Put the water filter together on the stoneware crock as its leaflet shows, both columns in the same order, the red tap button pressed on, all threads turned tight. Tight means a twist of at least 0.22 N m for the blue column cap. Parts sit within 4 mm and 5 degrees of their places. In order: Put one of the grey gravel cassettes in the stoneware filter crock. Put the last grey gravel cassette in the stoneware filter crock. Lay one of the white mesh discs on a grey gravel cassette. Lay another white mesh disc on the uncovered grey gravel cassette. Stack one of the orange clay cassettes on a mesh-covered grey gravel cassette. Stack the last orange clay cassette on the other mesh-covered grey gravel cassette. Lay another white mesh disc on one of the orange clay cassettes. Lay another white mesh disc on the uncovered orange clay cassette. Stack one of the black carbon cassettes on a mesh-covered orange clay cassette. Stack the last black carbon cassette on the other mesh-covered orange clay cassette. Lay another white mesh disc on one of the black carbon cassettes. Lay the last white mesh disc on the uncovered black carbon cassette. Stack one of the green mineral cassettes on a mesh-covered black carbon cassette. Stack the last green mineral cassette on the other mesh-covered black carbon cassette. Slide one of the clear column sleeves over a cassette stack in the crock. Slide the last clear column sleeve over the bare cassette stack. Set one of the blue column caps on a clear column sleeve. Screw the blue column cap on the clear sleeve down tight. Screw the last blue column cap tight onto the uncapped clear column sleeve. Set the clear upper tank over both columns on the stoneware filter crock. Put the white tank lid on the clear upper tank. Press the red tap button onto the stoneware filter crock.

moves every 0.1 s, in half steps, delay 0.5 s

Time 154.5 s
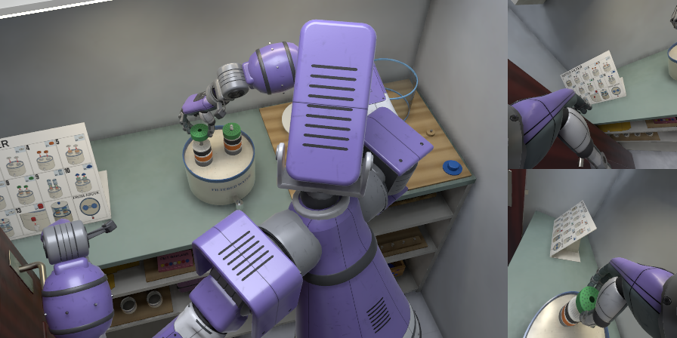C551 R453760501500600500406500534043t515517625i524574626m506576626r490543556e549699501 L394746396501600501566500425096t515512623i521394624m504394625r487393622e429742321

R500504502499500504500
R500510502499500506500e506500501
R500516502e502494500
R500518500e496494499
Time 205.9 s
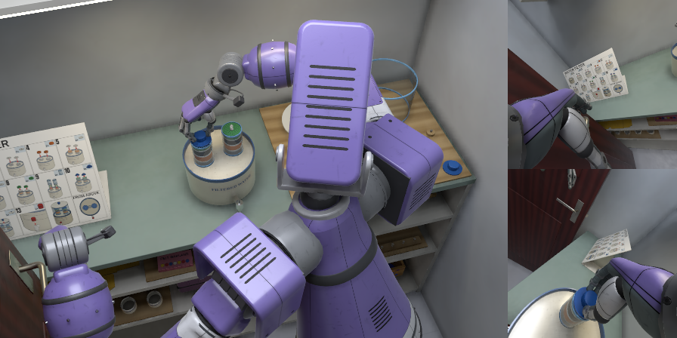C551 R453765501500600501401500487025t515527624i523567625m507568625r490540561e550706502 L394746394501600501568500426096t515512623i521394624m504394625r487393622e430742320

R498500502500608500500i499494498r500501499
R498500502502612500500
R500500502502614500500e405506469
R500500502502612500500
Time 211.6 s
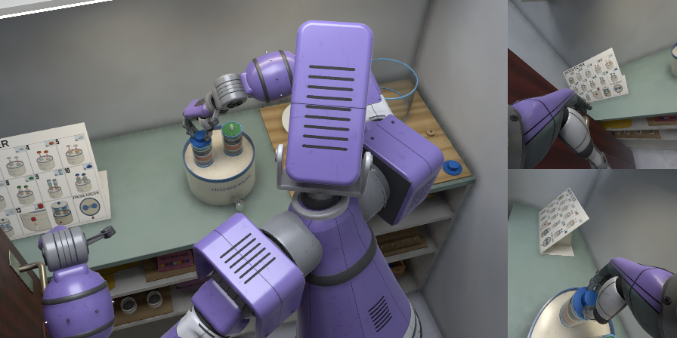C551 R453765501501600499424501565025t516527624i524568625m506567625r490542557e545704501 L394746394501600500568500426096t515512623i521394624m504394625r487393622e430742320

R502500500502612498500e410492448
R502500500500606498500e417482445
R500500500500584498500
R502500502502558500500e459498465
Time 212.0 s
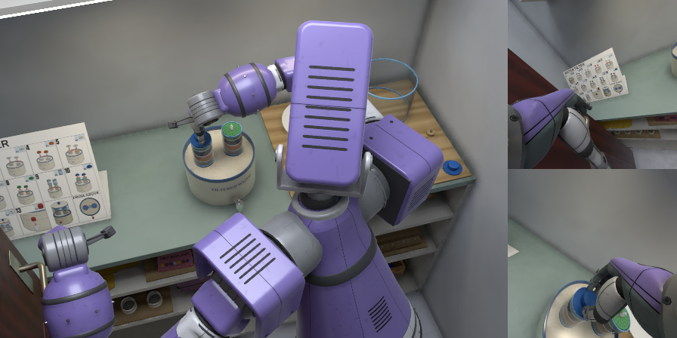C551 R452765501499600499499501600026t515526624i523567625m506566625r490542556e526706495 L394746394501600500568500426096t515512623i521394624m504394625r487393622e430742320

R502500500502530500500
hold
R502500500500500500500
hold
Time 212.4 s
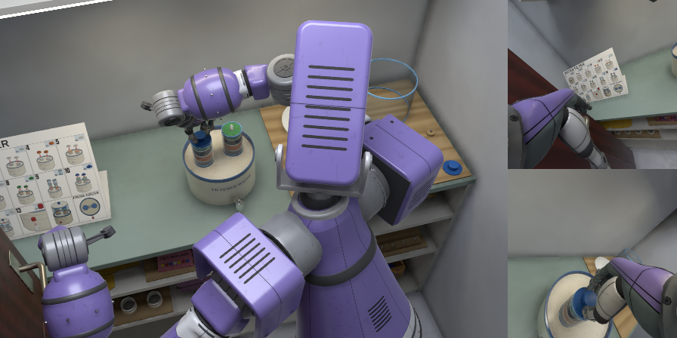C551 R452765501500600499568500573026t515526624i523567625m506566625r490542556e509705485 L394746394501600500568500426096t515512623i521394624m504394625r487393622e430742320

Rt500508499i500497500m500497499r500501500
Rt500502500i500499500m500499500r500501500
Rt500499500i500501500m500501500r500499500
Rt500499500i500502500m500502500r500499500
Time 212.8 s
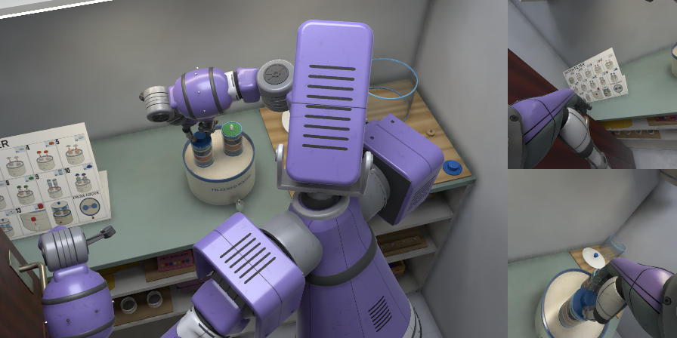C551 R453765501500600500577500563026t515525625i524567625m506566626r490543556e506704482 L394746394501600500568500426096t515512623i521394624m504394625r487393622e430742320

Rt500498500i500502500m500503500
Rt500498500i500503500m500503500
Ri500501500
hold
R498500500500492500500t500498500i500502500m500504500r500499504
R498498500500472500500t500498500i500503500r500499505
R500496502500446500500i500503500r500498506
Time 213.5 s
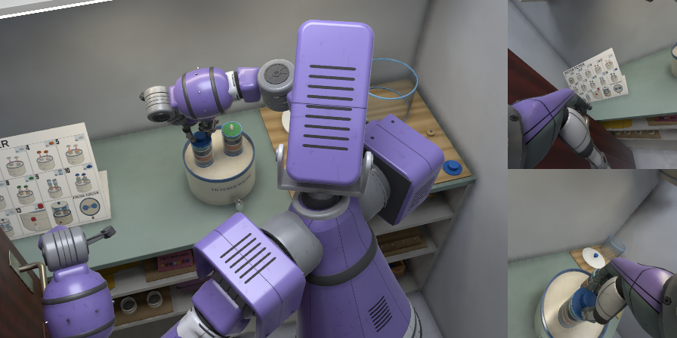C551 R453765501500600500577500564032t515522625i524570625m506570626r490542556e506704482 L394746394501600500568500426096t515512623i521394624m504394625r487393622e430742320

R502496502500416500500i500502500r500499506e554468541
R502496502500396500500
R502498500498388500500r500500503
R500498498498386500500e591478544
R500500500498388500500
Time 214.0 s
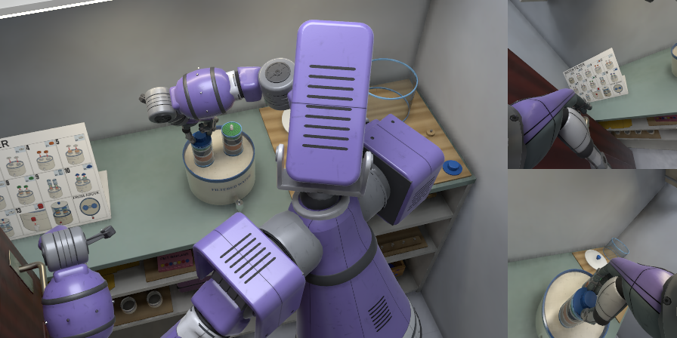C551 R452765501500600500567500574037t515521625i524572625m506573626r490541560e510702485 L394746394501600501568500426096t515512623i521394624m504394625r487393622e430742320

R500500500498388500500e594494533
R502502500498388500500
R500500500498394502500t500502499m501499499e575502518
R498496502498408502500t500506499i500498500m500497499e549490507
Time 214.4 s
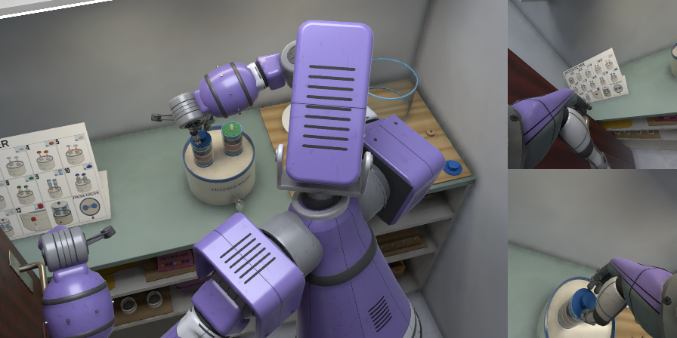C551 R453764501500600500496500600038t515520625i524573625m506574626r490540565e527696495 L394746394501600501568500426096t515512623i521394624m504394625r487393622e430742320

R499498504498422502500t500502500m500498500
R498500502498428502500t500503500m500499500
R499502504498430502500t500507499i499497500m500497500r500501498
R498500502498430500500t500499500i500499500m501500500r500500501e499550504
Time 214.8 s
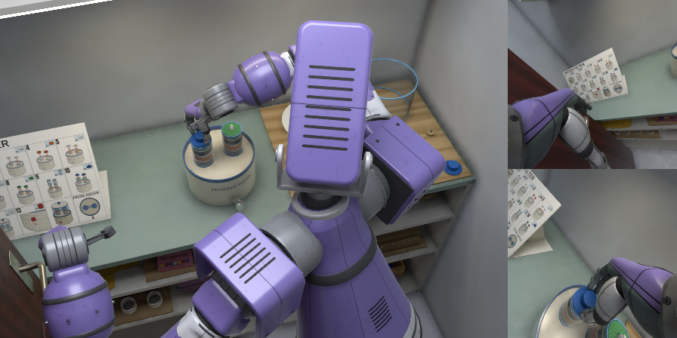C551 R453764501501600500423501564038t515520625i524573625m506574626r490540566e545696501 L394746394501600501568500426096t515512623i521394624m504394625r487393622e430742320

R498502502500430500500r500500501e490572503
R498504502500434500500t499495500i500501500m500501500e480570499
R500508500498442500500t500501500i500498500m500498500
R500502500498462500500t500504500i500496500m500495500
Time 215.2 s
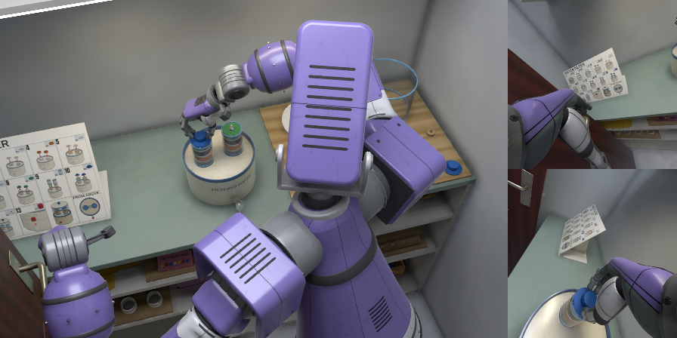C551 R453764501500600501400500509032t515524624i524572625m506572625r490540566e549698501 L394746394501600501568500426096t515512623i521394624m504394625r487393622e430742320

Ri500496500
Rt500504500i500496500m500495500
Rt500502500i500499500m499499500
Rt500507498i500498499m499497498r500500498
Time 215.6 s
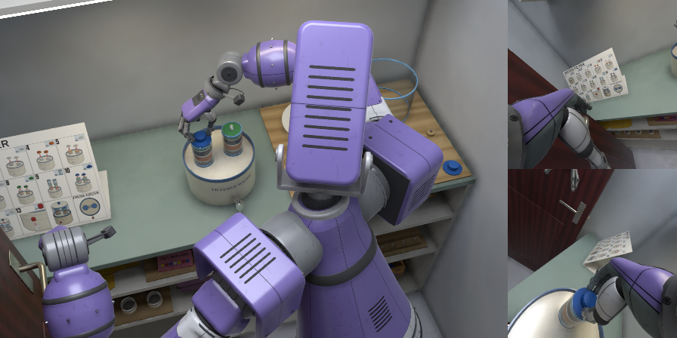C551 R453765501500600500408500461034t515522624i524571625m507571625r490540566e545711501 L394746394501600500568500426096t515512623i521394624m504394625r487393622e430742320

R500502500500502500500t501511497i499496499m500496498r500500497
R500502500500522500500
R500500500502546500500t501511498i499495499m500495499r500500497
R500500500502562500500r500500497
R500500502500570500500t501510498m499494498e525462503
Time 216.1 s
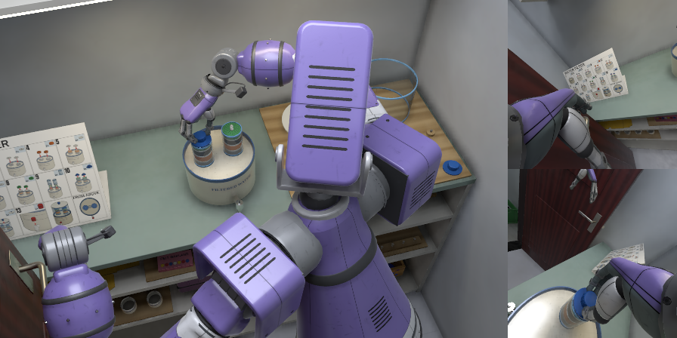C551 R453765501500600499413500451027t515525625i524567625m506568626r490540566e544712501 L394746394501600500568500426096t515512623i521394624m504394625r487393622e430742320

R500500500500576502500m500494498r500500497
R500500500500578502500e504482499
R500500500498580500500r500501497
R500500502500584500500
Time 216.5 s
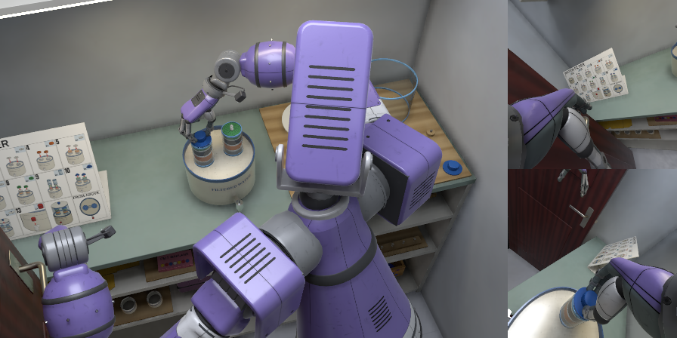C551 R453765501500600500404501471026t515527624i524567625m506568625r490540562e549709502 L394746394501600501568500426096t515512623i521394624m504394625r487393622e430742320

R500502502500598500500
R500500502500608500500r500501498e432500487
R500500502500614500500
R500500502502612500500e407502471
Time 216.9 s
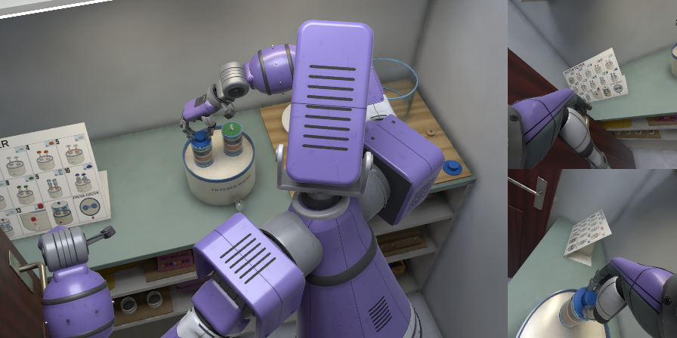C551 R453765501500600500403500526025t515527624i524567625m506568625r490540559e550704502 L394746394501600500568500426096t515512623i521394624m504394625r487393622e430742320

R500500502502612498500r499502499
R500500502502614498500e405512455
R502502500502612498500e410496448
R502500500502608498500e417490445
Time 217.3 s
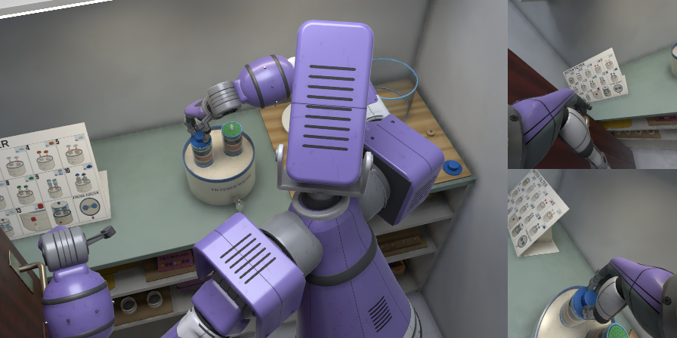C551 R453765501500600499447501585025t516527624i524567625m507567625r490542557e536704499 L394746394501600500568500426096t515512623i521394624m504394625r487393622e430742320

R502500500502588500500e437492452
R502500500502560500500
R502498500500532500500
hold
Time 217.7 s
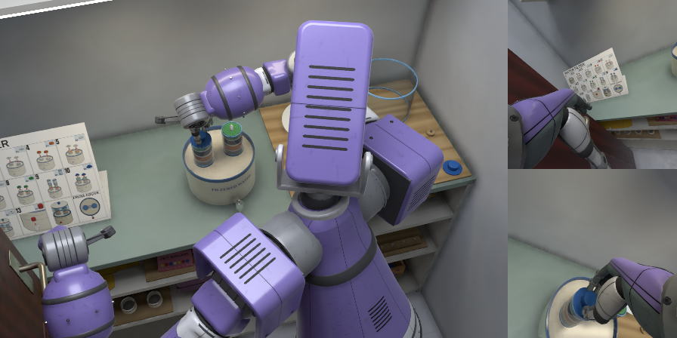C551 R452765501500600499518501598026t515526624i524566625m507567625r490543555e521706493 L394746394501600500568500426096t515512623i521394624m504394625r487393622e430742320

hold
Rt500508498i500497499m500497499
Rt500502500i500499500m500499500
Rt500499500i500501500m500501500
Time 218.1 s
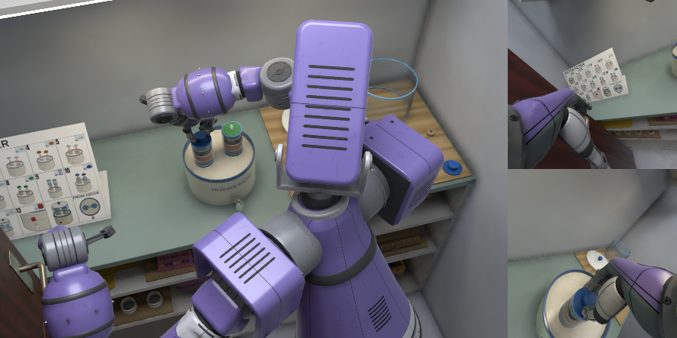C551 R452765501500600500576500565026t516526624i524566625m507567625r489544555e506705482 L394746394501600500568500426096t515512623i521394624m504394625r487393622e430742320

Rt500499500i500502500m500501500
Rt500498500i500502500m500502500
Rt500498500i500502500m500503500
hold
Ri500502500
R500500500500494500500t499498500i500503500m500503500r500498504
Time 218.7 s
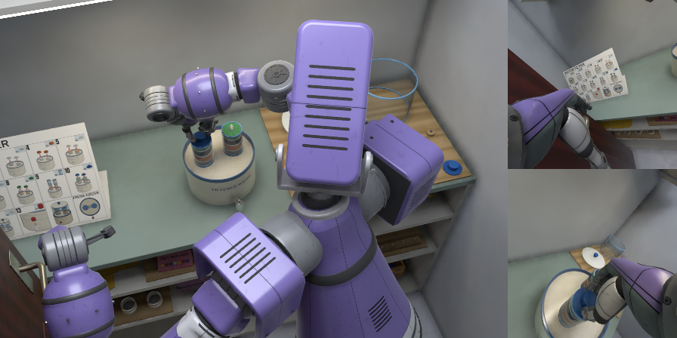C551 R453765501500600500577500563029t516524625i524568625m507568625r489544555e506705482 L394746394501600500568500426096t515512623i521394624m504394625r487393622e430742320

R500498500500474500500t499497500i500504500m500503500r501497506
R500496502500448500500t499498500r500499506e532476526
R500494502500418500500r500499506
R500496500500398500500r500499505
R500498500500390500500e581472547
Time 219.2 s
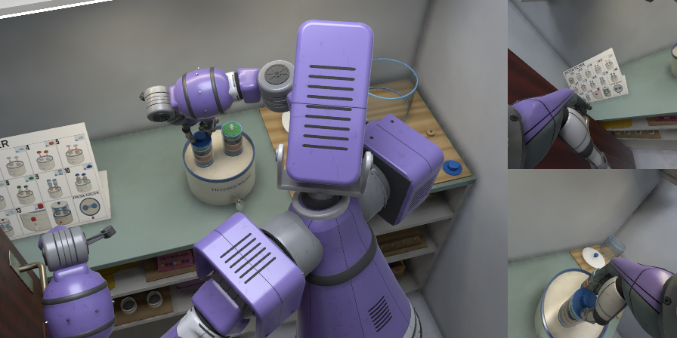C551 R453765501500600500577500564033t516522625i524570625m507571625r489544555e507705483 L394746394501600500568500426096t515512623i521394624m504394625r487393622e430742320

R500500500498390500500
R502500500498388500500r500500501e594486539
R502500500498388502500
R500500500498390502500e589500526
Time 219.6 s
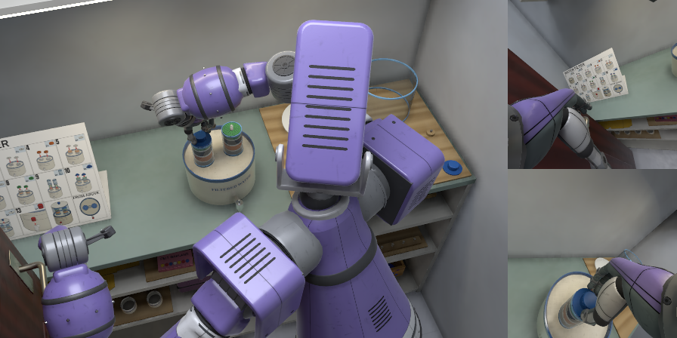C551 R452764501500600500539500592039t515520625i524574625m507573625r490541563e517700490 L394746394501600501568500426096t515512623i521394624m504394625r487393622e430742320

R500502500498392500500t500502500i500497500m500498500
R500498502498406502500t500505499i499498500r500500499e552494509
R499498504498420502500t500502500i500498500r501500500
R499498504498426502500t500504500i500499500m500499500r500500499
